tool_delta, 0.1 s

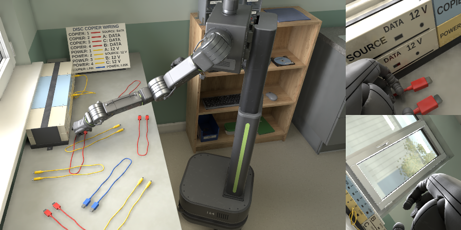R 1 848 1489, -87 49 -3, -47 -84 -28, 12, tips 14 22 90, 14 57 91, 5 36 62, -8 33 56, -18 33 50. L -416 955 1093, -4 94 35, 99 0 10, 11, tips 14 -22 90, 15 -56 91, 5 -36 62, -8 -34 55, -18 -32 50. Base. Camera 1783, 0 62 79, 100 -1 0

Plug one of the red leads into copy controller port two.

R500500500500500500501t500500500i500500499m500500500r500500500l500500500 L499500508500500499501t500501501i500499500m500500500r500500500l500499500 B500500500
